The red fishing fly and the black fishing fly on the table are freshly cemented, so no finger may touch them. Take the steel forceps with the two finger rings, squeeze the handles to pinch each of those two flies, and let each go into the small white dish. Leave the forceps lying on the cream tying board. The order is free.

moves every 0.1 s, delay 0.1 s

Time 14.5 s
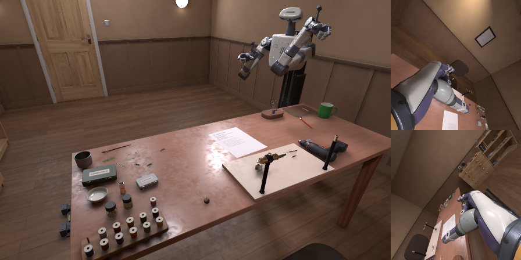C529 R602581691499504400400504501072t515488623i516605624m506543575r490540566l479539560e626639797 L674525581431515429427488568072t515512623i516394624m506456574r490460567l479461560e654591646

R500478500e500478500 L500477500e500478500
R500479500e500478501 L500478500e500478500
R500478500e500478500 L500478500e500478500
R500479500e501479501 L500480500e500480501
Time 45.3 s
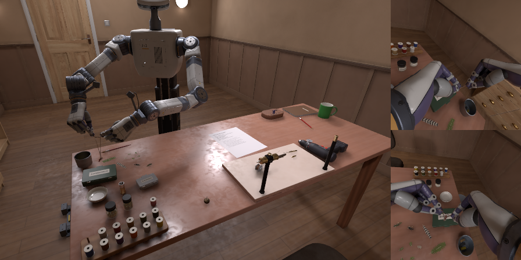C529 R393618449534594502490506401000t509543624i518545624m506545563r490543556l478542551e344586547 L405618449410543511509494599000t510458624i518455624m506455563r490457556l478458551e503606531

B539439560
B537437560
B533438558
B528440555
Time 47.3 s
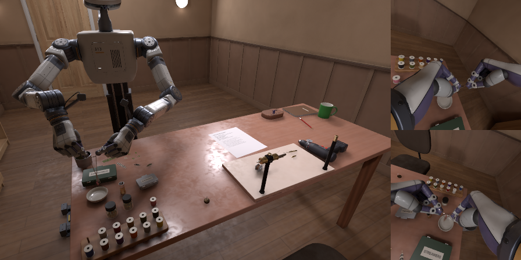C529 R403618413531594516531506405000t509543624i518545624m506545563r490543556l478542551e318586483 L414619417414543473468494594000t510458624i518455624m506455563r490457556l478458551e470606533

R503506502 L494505500
R501513502 L492512500500501501500
R499524502500498500500 L490523500
R498530502 L489530499
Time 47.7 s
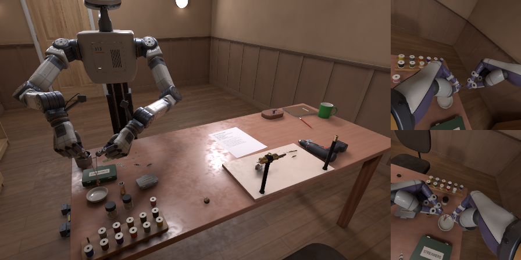C529 R402620413531594516531506405000t509543624i518545624m506545563r490543556l478542551e318587483 L413621417414543473468494594000t510458624i518455624m506455563r490457556l478458551e469606533

R499532502 L490531500
R501527502 L492527500
R503519503 L494518500
R503511503500499499500 L496511500
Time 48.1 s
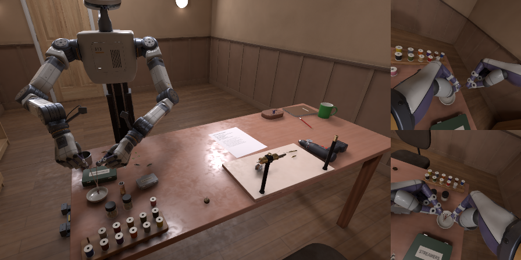C529 R400633413530594516532506405000t509543624i518545624m506545563r490543556l478542551e318592486 L411633417413542473468494594000t510458624i518455624m506455563r490457556l478458551e464610534

R502505501 L498504500
R500503500 L500502501
R498502499 L502501501
R496502499 L504502502
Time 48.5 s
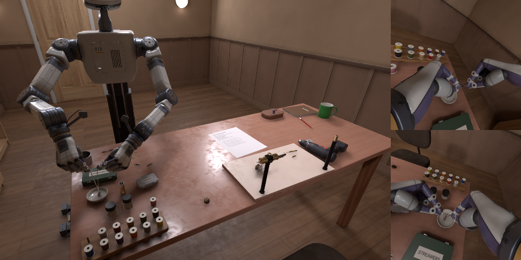C529 R400635413531594516532506405000t509543624i518545624m506545563r490543556l478542551e318593486 L411635418413542473468494595000t510458624i518455624m506455563r490457556l478458551e463610534

R495502499 L505501502
R496501499 L504501501
Rt509531485
L501500500
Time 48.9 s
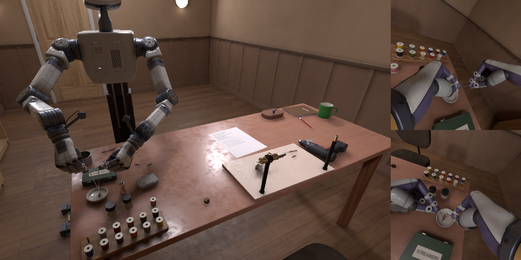C529 R399635413531594516532506405000t509543624i518545624m506545563r490543556l478542551e317593487 L413636418413542473468494595000t509458624i518455624m506455563r490457556l478458551e464610535

hold
hold
R499499500 L501498501
R498497500 L502496501
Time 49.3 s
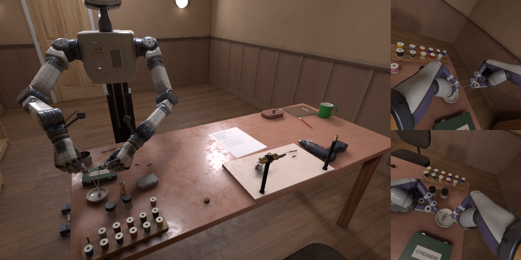C529 R399635413531594516532506405000t509543624i518545624m506545563r490543556l478542551e317593486 L413636418413542473468494595000t510458624i518455624m506455563r490457556l478458551e464610535

R497490499 L503490501
R497484499 L504483502
R499476502500497500500 L506476506500499500500
R502472507500495501500 L509472513500497500500
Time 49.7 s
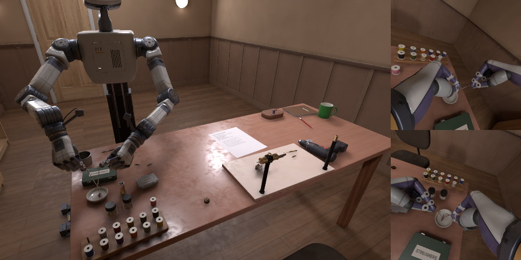C529 R398631412531594516532506405000t509542624i518545624m506545563r490543556l478542551e315591486 L414631419413542473468494594000t510458624i518455624m506455563r490457556l478458551e468610536

R508473515500491501500 L513474524500493500500
R515478522500488500500e498492496 L517478534500490500500
R521487529501485500500 L519487543500487500500
R525493534501483501500 L520493548500485500500
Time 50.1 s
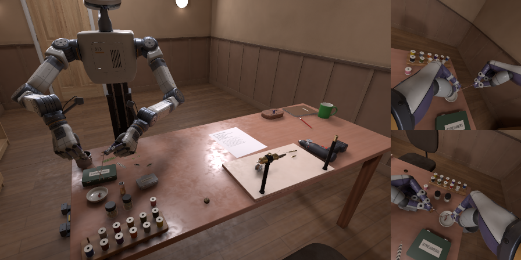C529 R401622418529594519541506409000t510542624i518545624m506545563r490543556l478542551e314589485 L419622427416542465459494591000t510458624i518455623m506455563r490457556l478458551e473613545

R529498537500481501500 L519498551500483500500
R530500538500481500500 L520500552500483500500
R530504537500482500500 L519504550500483500500
R527509534500483500500 L517509545500485500500e479518553
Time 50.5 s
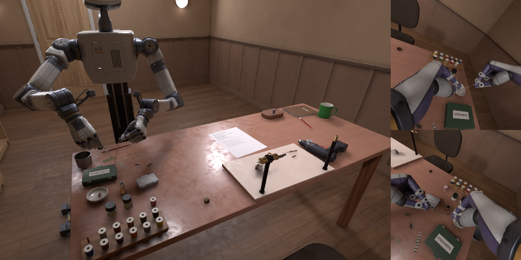C529 R412620432524594525562506421000t510542624i518545624m506545563r490543556l478542551e317589484 L428620446427542446439494579000t510458624i518455623m506455563r490457556l478458551e470625567

R524517530501485500500 L514517538500487500500e478513549
R521523526501487500500 L512523533500489499500e477509545
R520527524500488501500 L510527530500490500500e474507543
R518526522499489501500 L509527527500490500500e474504539
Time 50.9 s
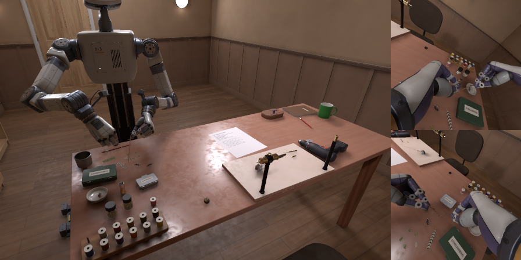C529 R421626445518593530576506435000t510542624i518545624m506545563r490543556l478542551e323593486 L434626462439542433424494565000t510458624i518455623m506455563r490457556l478458551e460631588

R514523518500491500500 L508523523500492500500e477502531
R511519514500493500500 L506519518500494499500
R507513508500495500500 L504513511
R504507504 L502508505500499500500
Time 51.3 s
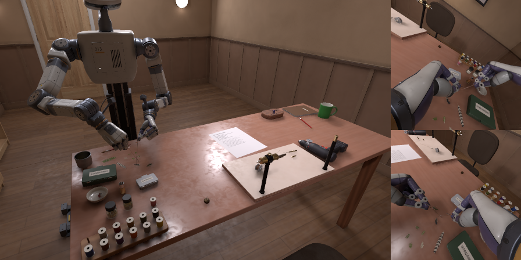C529 R427635452514594532583506445000t510542624i518545624m506545563r490543556l478542551e327597488 L438635471448542426417494555000t510458624i518455623m506455563r490457556l478458551e450633601

R501503501
L500501501501500500500
R500500500
hold
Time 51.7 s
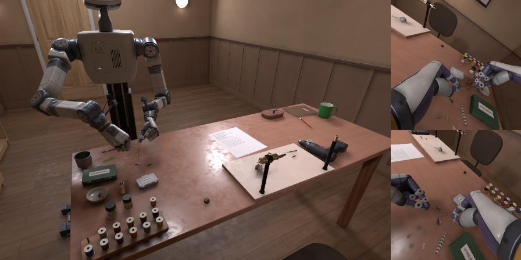C529 R428637454514594532584506447000t510542624i518545624m506545563r490543556l478542551e328598489 L439637472449542425416494553000t510458624i518455623m506455563r490457556l478458551e448633603

hold
R499500501 L500501501
R498501502 L498501502e506499502
R497501503 L497501503e508498503
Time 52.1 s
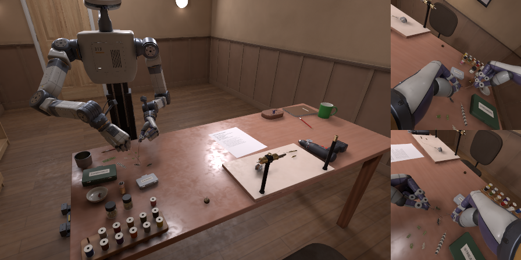C529 R428637454514594532584506447000t510542624i518545624m506545563r490543556l478542551e328598489 L439638473449542425416493553000t510458624i518455623m506455563r490457556l478458551e448633603

R496501503 L496501503e509498503
R496502503 L496502503e506498503
R496502503 L496502503e503499503
R497502503 L497502503
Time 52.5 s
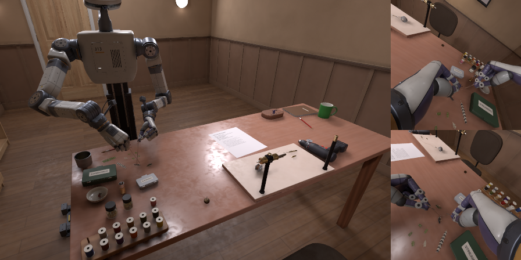C529 R427638455514594532584506447000t510542624i518545623m506545563r490543556l478542551e326598489 L437638474449542425416493553000t510458624i518455623m506455563r490457556l478458551e449632604

R497503502 L497503503
R498503501 L498503502
R499502501 L500503501
R500502500 L501502500
